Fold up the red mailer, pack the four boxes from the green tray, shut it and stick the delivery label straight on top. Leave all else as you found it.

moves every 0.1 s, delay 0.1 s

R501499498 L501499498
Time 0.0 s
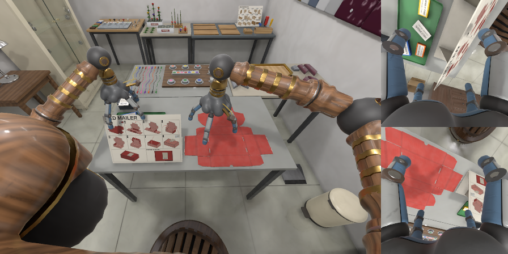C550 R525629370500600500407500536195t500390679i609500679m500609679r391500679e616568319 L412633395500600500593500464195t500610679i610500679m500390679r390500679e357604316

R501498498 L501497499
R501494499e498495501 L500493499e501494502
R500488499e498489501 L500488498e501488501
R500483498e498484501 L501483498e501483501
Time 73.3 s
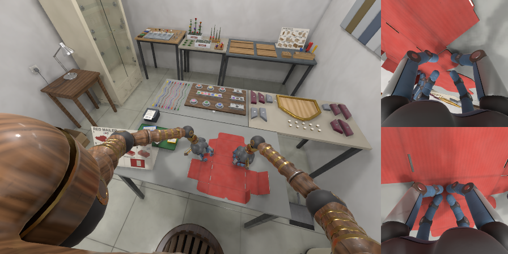C550 R586748380481598504449486585018t500482678i520500679m500520678r481499679e617639282 L530745393550586488416551520051t500536679i534500679m500466679r465500679e420636348

Rt500483506r488502505 L504492498499500497500
L503489498499500494500t500495499
Rt500484506r487503505 L503485498498500492500
L506483498498500491500t500492498
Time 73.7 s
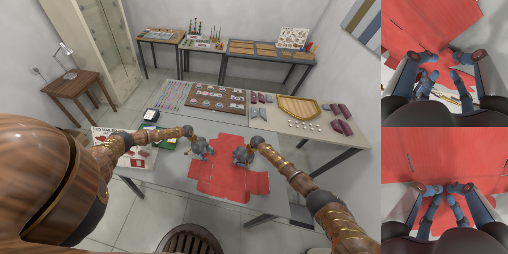C550 R586748380481598505449486585019t500481678i520500679m500520678r481498678e617639282 L530742393553584488418554520055t500540680i534500679m500466679r465500679e418636346

Rr487504506 L509482497498500491500t500491497e496505493
Rr487505506 L514481496498500491500t500490497e499505495
L519483494498501491500t500489497e503507495
L523486492498501491500e506510494
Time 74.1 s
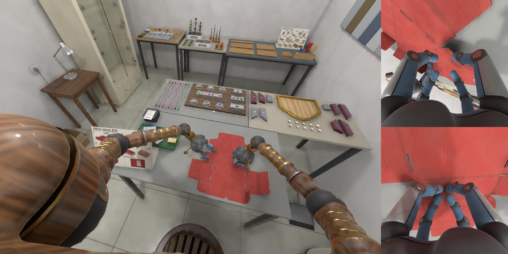C550 R587748381482598505449486585019t500481678i520500679m500520678r481498679e617639282 L533733393562577485425564518049t500535678i534500679m500466679r465500679e415637344

Rt500486507r487506506 L525490492498500491500e510512492
L525493492498500492500t500504502e512512493
Rr487506506 L526496492498500494500t500508504e515510496
L527499492499500496500t500510504e517508499
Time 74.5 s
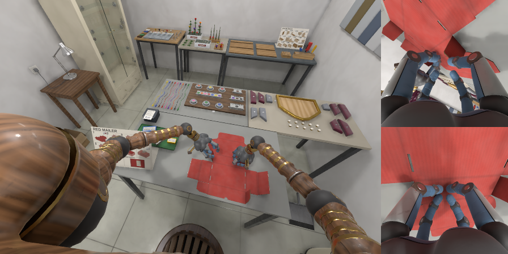C550 R586748381481598505449486585018t500482678i520500679m500520678r481499679e617639282 L542728390570570483432572517039t500524675i534500679m500466679r465500679e418640342

L527502492499500497500t500512505e519505501
L527507492t500513505
Rt500484506r486506506 L525513492500500501500t500513505
L522518493501499504500t500513504
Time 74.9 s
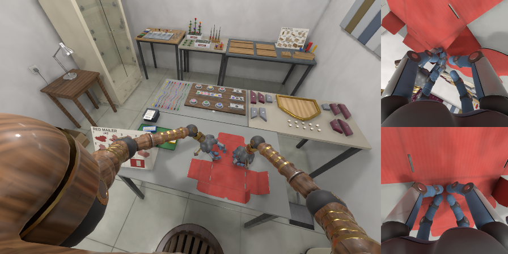C550 R586748381481598505449486585018t500482678i520500679m500520678r481499679e617639282 L554729387572567482435574516048t500533679i534500679m500466679r465500679e427642343

L520520495502499505500
L517521496502500505500
L514520496501500504500t500500501
L509516497501500503500t500498500e519498504
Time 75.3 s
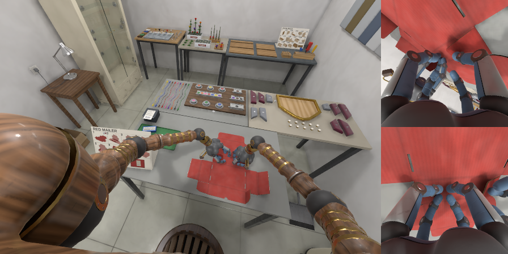C550 R586748380481598505449486585019t500481678i520500679m500520678r481499679e617639282 L562738385567572483430569517056t500541681i534500679m500466679r465500679e437643345

Rr486507506 L505510498501499502500t500497499e512498503
L497498500500499500500t500499500
Rr485508506 L486479502499500496500t500502501
L475465507499500495500
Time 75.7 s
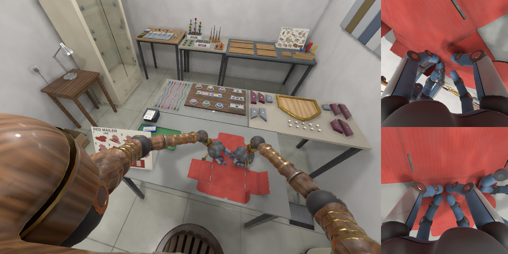C550 R586749380481598505449486585019t500481678i520500679m500520678r481499679e616639282 L562740385566573484429568517051t500536680i534500679m500466679r465500679e434642345

L466461509t500500499e458490501
L460467507t500499499e458487501
Rr485508506 L455478503500501501500e459488497
R499506492 L452491496500501503500t500499500e461491493
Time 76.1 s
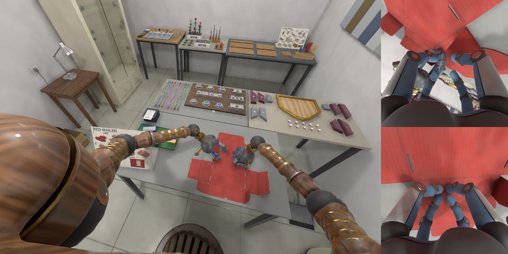C550 R586748380481598505449486585019t500481678i520500679m500520678r481499678e617639282 L547725388568571484431570517050t500536679i534500679m500466679r465500679e415637344

R497493484r485509506 L452505488501501506500e464493489
R493487472 L453513481501501507500e468494488
R491490459t500496502r499499501 L453515478501501507500e470493487
R489496449t500510496r510494496 L452515478502500508500
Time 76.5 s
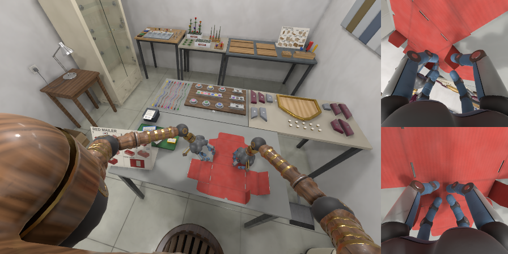C550 R583745371481598505449486585033t500467684i520500679m500520678r467508684e622643268 L525728381562577485425564518050t500535679i534500679m500466679r465500679e398634336

R488501447t500512495r512493495e509514457 L452515479502500508500
R490507458t500510496r509495496 L456515481501501507500
R495515477499500501500r505498498 L464513486500501506500
R499518491 L475510490500500505500
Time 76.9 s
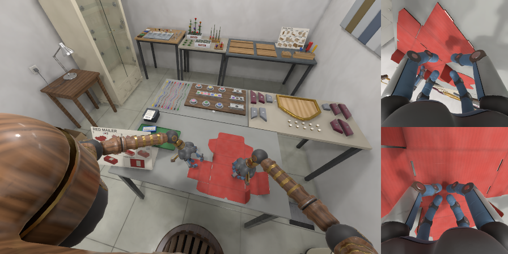C550 R579747354481598506449485585021t500479679i520500679m500520678r479500680e625649254 L506735375554583488419555520050t500535679i534500679m500466679r465500679e387632332

R500512497 L485507494500500504500
R500511498 L493503496
Rt500496502r498497501 L498501498
Rt500494503r497496502
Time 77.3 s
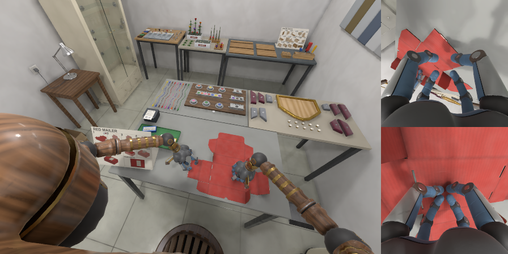C550 R579749352481598505449486585015t500485676i520500679m500520678r483503677e624649255 L500738372551585488417552520050t500535679i534500679m500466679r465500679e386631331

Rt500493504r496496503
Rt500492505r495496504
Rt500491505r494495504 L501506499
Rt500491505r493495504 L504521499
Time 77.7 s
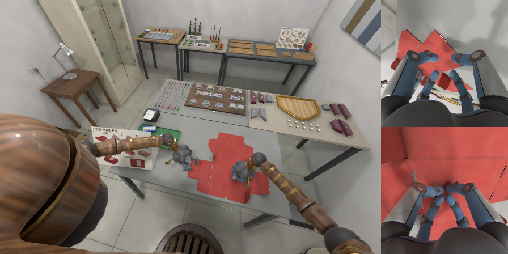C550 R579749353481598504449486585016t500484676i520500679m500520678r484502677e624649255 L500738373550586488417552520050t500535679i534500679m500466679r465500679e386632331

Rt500490506r492495504 L506526498e515512501
Rt500490506 L506516498
Rt500489506r491495504 L505505499
R499510499t500488506r490495504 L506501498
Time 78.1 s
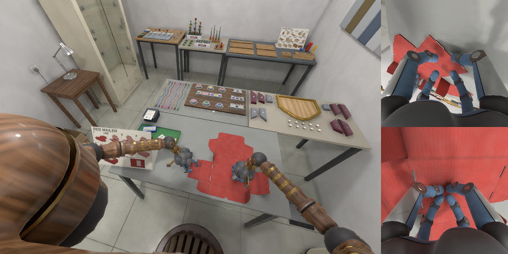C550 R579749353481598504449486585016t500484677i520500679m500520678r483501678e624649255 L501746372550585488417552520048t500534678i534500679m500466679r465500679e390635331

L507500497
Rt500487507r490495505 L507500497
Rt500487507r489496505 L507499498t500502501
Rt500486507 L507497498
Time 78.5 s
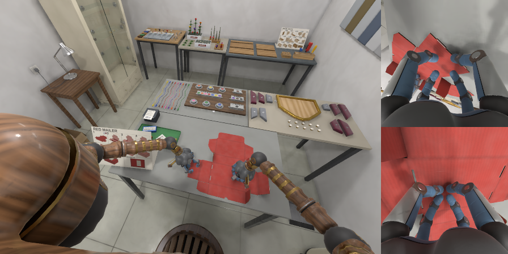C550 R580749353481598504449486585017t500483678i520500679m500520678r482499678e625649256 L503746372550586488416551520050t500535679i534500679m500466679r465500679e392635332

Rt500486506r489497505 L506495498
Rt500485506r489498505 L505493498499501497500t500498500
L504491498499500495500t500496499
Rt500485507r488499505 L504489498499500494500t500493498
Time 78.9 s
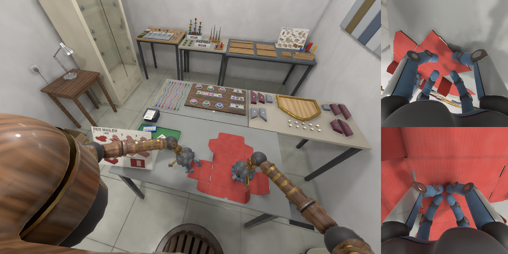C550 R579749353481598504449487585018t500482678i520500679m500520678r482498678e625649256 L504744371551585487417553520055t500540681i534500679m500466679r465500679e390635331

Rt500485507r488500505 L505488498498500493500t500492497
Rr487500505 L507487497498500492500t500491497
Rt500484507r487501505 L510486496498500491500t500490497
Rr487501506 L513485496498500492500t500488496
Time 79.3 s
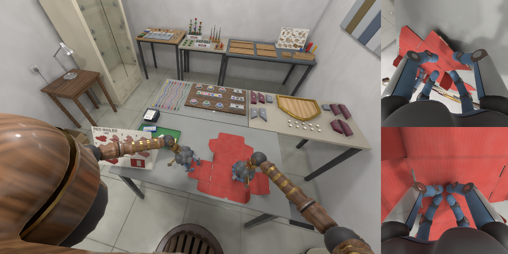C550 R580749353481598504449487585018t500482678i520500679m500520678r482498678e625649255 L505738371558580486422560519056t500541681i534500679m500466679r465500679e388636327

Rr487502506 L516486495499500492500t500487496e501506495
Rt500483507 L519487493498501492500t500487496
Rr487503506 L522489492498501491500
Rr487504506 L523492492498500491500
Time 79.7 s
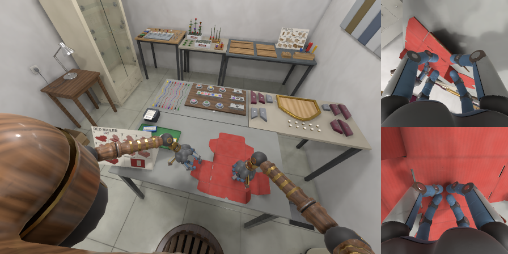C550 R580748353481598504449487585019t500481678i520500679m500520678r481497678e625649256 L508732371564576484426565518044t500530676i534500679m500466679r465500679e387635327

Rt500484507 L522494493498500492500t500504502
Rr487505506 L521495493498500494500t500507504
L521497494t500510505
Rr486505506 L520500494500500498500t500507503
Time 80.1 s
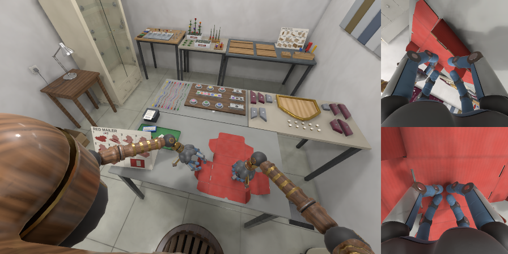C550 R579748353481598505449486585019t500481678i520500679m500520678r481498678e625649256 L518728368571568482434573516043t500528677i534500679m500466679r465500679e391641324

Rr486506506 L519502495t500505501
L517504496e511505504
Rr486507506 L507498498e503498505
L489483502501500503500
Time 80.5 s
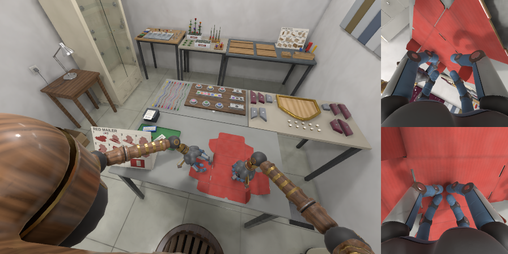C550 R579748353481598505449486585019t500481678i520500679m500520678r481498678e625649255 L525729366572567482435574516049t500535679i534500679m500466679r465500679e394642326

R498506494r486508506 L477473499502500507500
R496493486 L477476486502500510500
R492487473e509502476 L484487472502500511500
R491491458t500495501r499500500e509503465 L491502460502500510500
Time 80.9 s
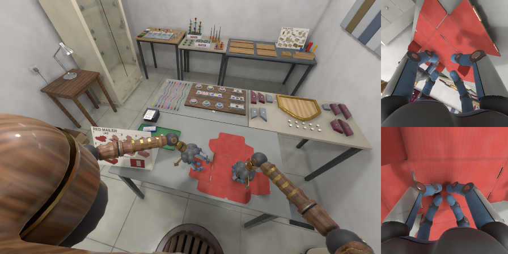C550 R578746348481598505449486585032t500469684i520500679m500520678r470505683e627649248 L516720362563576485426565518050t500535679i534500679m500466679r465500679e383631328

R490496450t500510496r509496496e506504459 L495516455502500508500
R488500449t500513495r511495496e504503461 L497526459502501507500
R490506459t500511496r509496497 L498530467501501506500
R495515478r505498498 L498528477501500505500
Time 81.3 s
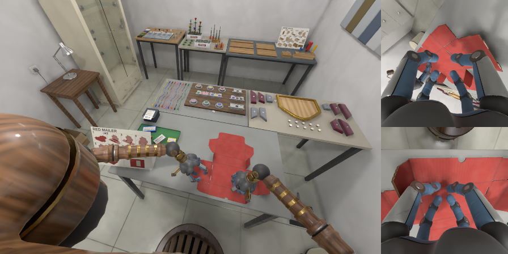C550 R573745329480598506449485585023t500477681i520500679m500520678r477501680e629651232 L513729346554583487419555520050t500535679i534500679m500466679r465500679e383634325

R499518492t500502499 L498522485
R500513497 L499513492500500502500
R500511499 L500506495
Rt500496503r497497502
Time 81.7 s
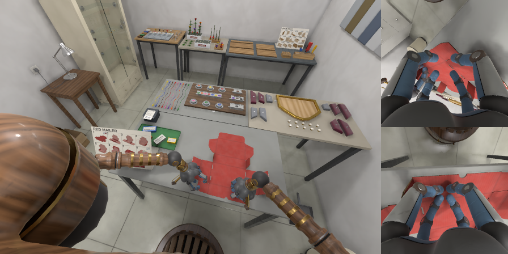C550 R573749325480598505449486585016t500484677i520500679m500520678r483502677e628651231 L513737340551585488417552520050t500535679i534500679m500466679r465500679e385638323

Rt500494503
R499509500t500493504r495496503 L500500500
Rt500492504
Rt500492505r494496504
R499508501t500491505r493495504 L499499501
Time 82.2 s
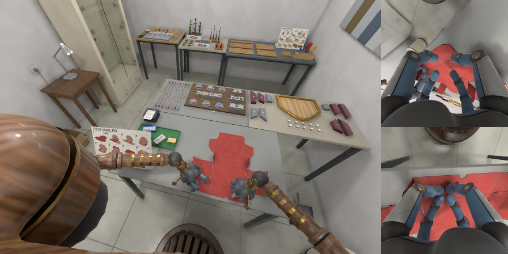C550 R573749325481598504449486585016t500484676i520500679m500520678r483502677e628651232 L513737340550585488417552520050t500535679i534500679m500466679r465500679e385638323

R501498507t500490506 L496493512
R504487517r492496504 L491487526
R509486532r496499501 L487486536
R511492543t500502499r502502499 L485488541
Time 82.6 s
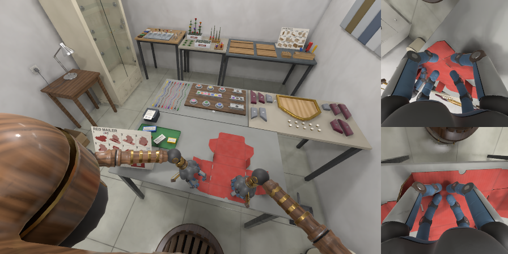C550 R573745331480598504449486585025t500475682i520500679m500520678r477497681e628650237 L510734347550586488417552520050t500535679i534500679m500466679r465500679e383632327

R512499546t500505497 L484494542
R512503544501501500500t500505497r503502499 L485500541
R508509529t500503498r502501499 L487503534
R504515512 L490504524
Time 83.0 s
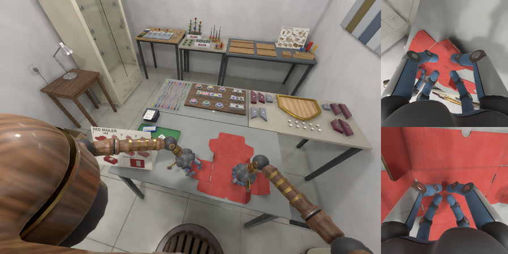C550 R579746349480598504450486585021t500479679i520500679m500520678r479499680e625649252 L503732365550585487417552520050t500535679i534500679m500466679r465500679e384627332

R501514502 L495503514501501500500
R500511499 L498502506
Rt500497502 L500502503
Rt500495503r496500502
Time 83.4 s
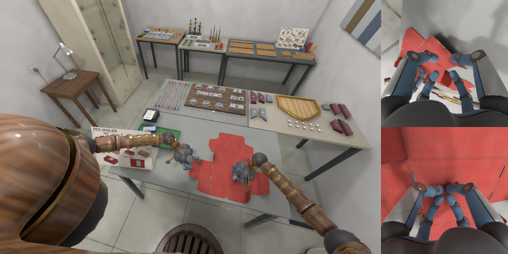C550 R580749352480598505450486585016t500484676i520500679m500520678r483501677e624650254 L501734372550585487417552521050t500535679i534500679m500466679r465500679e385627335

Rt500494504r495499503
hold
Rt500493505r494499504
Rt500492505r493499504 L500502499498500494500
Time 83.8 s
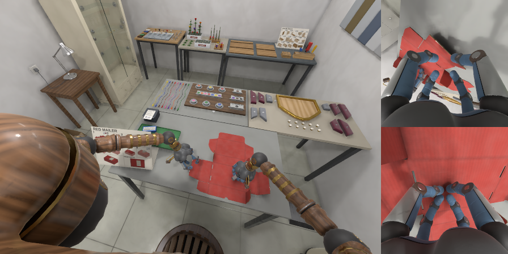C550 R580749352481598504450486586016t500484676i520500679m500520678r483500677e624650254 L502734372550585487417552521050t500535679i534500679m500466679r465500679e385627335

Rt500491505 L501506500497499488500
Rt500490505r492499504 L503506500498499490500
Rt500489506r491499505 L506504498
Rt500489506 L507503498
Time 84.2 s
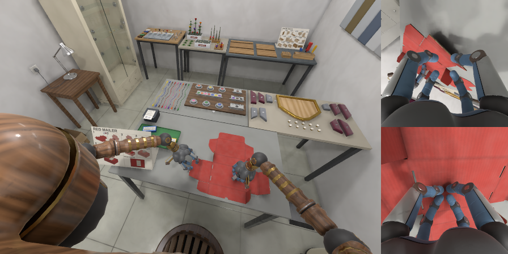C550 R580749353481598504450486585016t500484677i520500679m500520678r483500677e624650255 L503736372561578485424563519050t500535679i534500679m500466679r465500679e386634328

Rt500488506r490500505 L507503498500500500500
Rt500488506r489500505 L505502498
Rt500487506 L504501498
Rr488500505 L505499498
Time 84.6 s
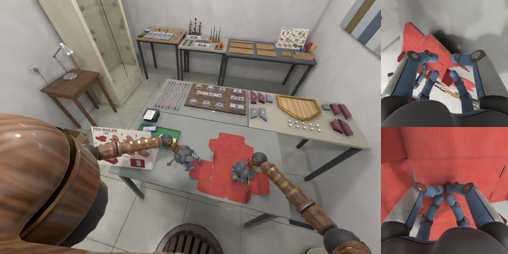C550 R580749353481598504450486585017t500483677i520500679m500520678r483499678e624650255 L505737372561578485424563519050t500535679i534500679m500466679r465500679e387634329

Rt500486507r487500505 L507496497500500498500
L510493497499500497500t500499500
Rt500486507r487501505 L513493496499500496500
Rt500486507r488501505 L515492495499500495500
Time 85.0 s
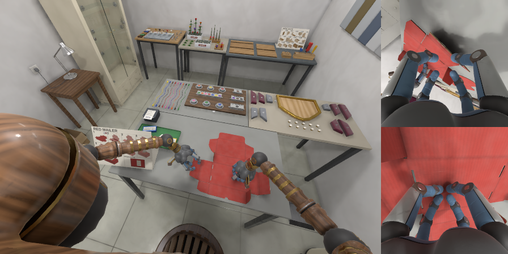C550 R580749353481598504450486585018t500482678i520500679m500520678r481499678e624649255 L507734372562577485425564518050t500535678i534500679m500466679r465500679e387635328

L518490494498500493500
Rt500485506r488501505 L520491494498500493500t500502502
Rr488501505 L521494494498501493500t500504503
Rt500484507 L523495493498501494500t500507504e510510497
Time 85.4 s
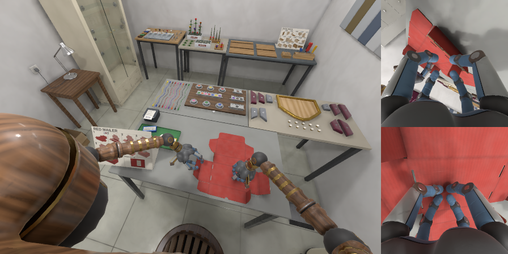C550 R580748353481598505450486585018t500482678i520500679m500520678r481499678e624650255 L513730370568572483430570517043t500529676i534500679m500466679r465500679e389638327

Rr488502506 L523497493499500495500t500509504e510508500
Rt500484507 L522499494t500505502
L519501494
L518503495500500499500
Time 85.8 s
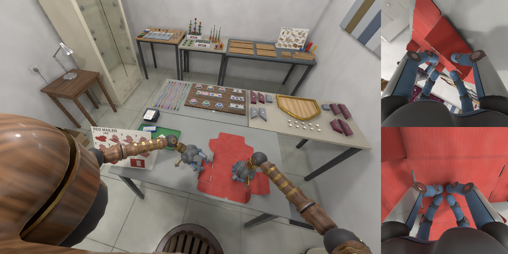C550 R580748353481598505450486585019t500482678i520500679m500520678r481499679e624650254 L522728368571568482434573517052t500537680i534500679m500466679r465500679e393640327

Rt500484507r487503506 L515504496
L499491499500500502500t500499499
R500510496 L483476502501500505500t500498499
R498500490e503499493 L477473494502500508500t500497498
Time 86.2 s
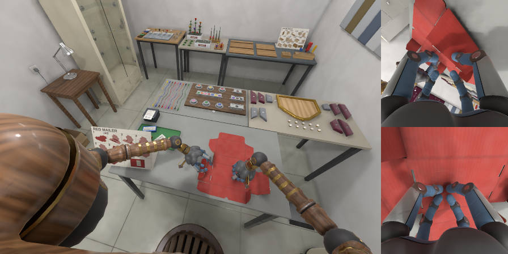C550 R579748353481598505450486585019t500482678i520500679m500520678r481499679e624650254 L523726367570569482433572517053t500538680i534500679m500466679r465500679e390637329

R495488480e508499483 L480480479503500510500t500497499
R493488466t500488504e508503470 L487494465503500510500t500498499
R490494453t500504498r505499497e507505461 L493508457502500509500
R488499448t500512495r510498495 L496521457502500508500
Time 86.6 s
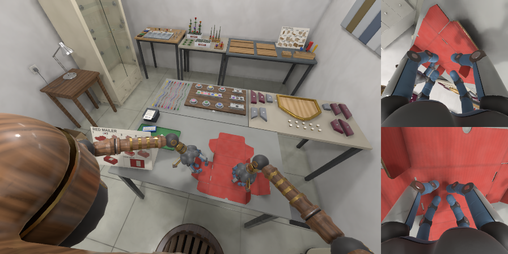C550 R577745341480598505450485585034t500466685i520500679m500520678r469502684e627650240 L515721355559579486423561519050t500535679i534500679m500466679r465500679e382629329

R489503452t500512495r510498495 L497530462502500507500
R493511469 L498530471501501505500
R497518487 L498525481500501504500
R499516496t500501499 L498518489500500503500
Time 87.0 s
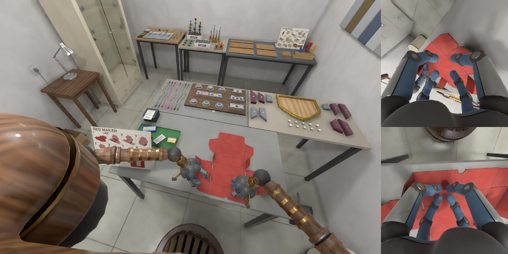C550 R573748326480598506450484585021t500479679i520500679m500520678r479500679e628652231 L514733342552585487418553521049t500535679i534500679m500466679r465500679e385635326

R499511498 L499510494
Rt500497502
R498509499t500497502i497500499m500498499r499498501
Rt500500501i492500497m500493497r503498499
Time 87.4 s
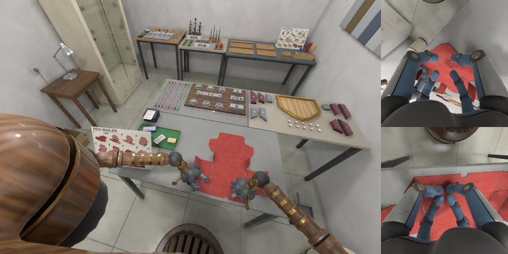C550 R573749326481598505450486585016t500484676i520500679m500520678r483502677e628652231 L514737340550585488417552521049t500535679i534500679m500466679r465500679e386636325

Rt500501499i490500494m500490495r506498497
Rt500501500i493500496m500493496r505498498 L500502499
Ri497500498m500497498r502499499 L502514498
Ri497500499m500497499r501499500 L504526497
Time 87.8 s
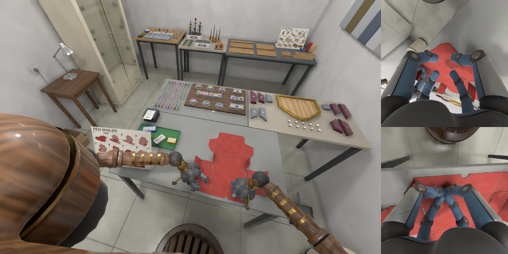C550 R573750325481598505450486585005t500488673i512500675m500513675r488501674e627652231 L514738340550586488417552521049t500535679i534500679m500466679r465500679e386637325

L504521497
L504510498
Ri498500498 L505503498
Rt500497503i499500499m500499499r500499501 L505500498
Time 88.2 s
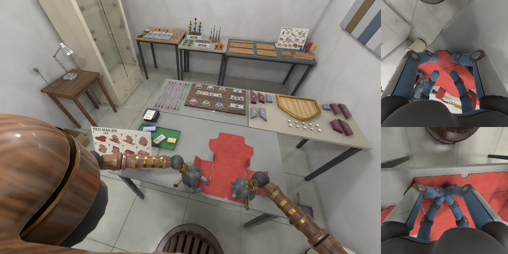C550 R573750325481598505450486585005t500488673i512500675m500512675r488501674e627652231 L516746339550585487417552521048t500534678i534500679m500466679r465500679e390640324

Rr499499501 L506500498
Rt500496503i499500500 L506500498t500501501
Ri500500501m499500500 L506498498
Rr498500501 L506496498
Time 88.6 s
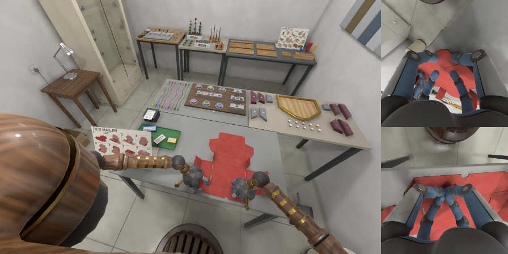C550 R574750326481598505450486585005t500488674i513500676m500513675r488500674e628652231 L517745339549586488416551521051t500536679i534500679m500466679r465500679e391641325

Ri501500500m500501501 L505493498499500497500t500498500
Rt500495504r497500502 L504490498499500495500t500496499
L503487498499500493500t500493498
Rm500501500 L504484498498500491500t500491497
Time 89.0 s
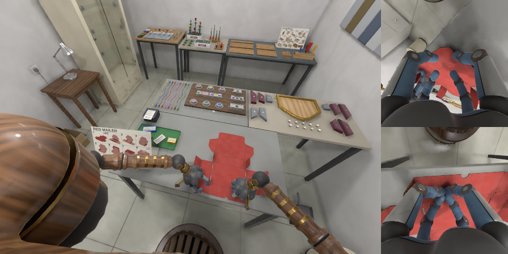C550 R573750325481598505450486585006t500488674i514500676m500514676r488500674e628652230 L517742339552584487418554520056t500541681i534500679m500466679r465500679e388639324

L508482497498500490500t500490497
Ri501500500r496500502 L512481496498501490500t500488496
Ri501500501 L516482495497501491500t500487496
Rm500501501 L521483493497500491500t500488496
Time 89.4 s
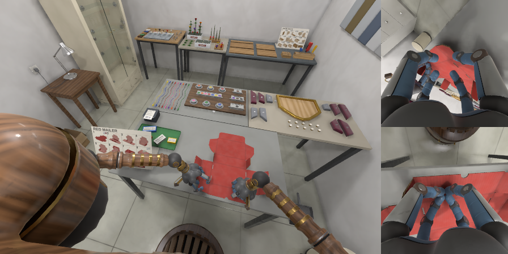C550 R574750326481598505450486585007t500488674i514500676m500515676r487500675e628652231 L519734339561578485424563519052t500537679i534500679m500466679r465500679e386636325

Rr497500502 L524486492498500490500t500493498
L524490492498500491500t500501501
Rt500494504 L524493492498500493500t500506503
Ri501500500r496499503 L525496492499500495500t500508504e514514496
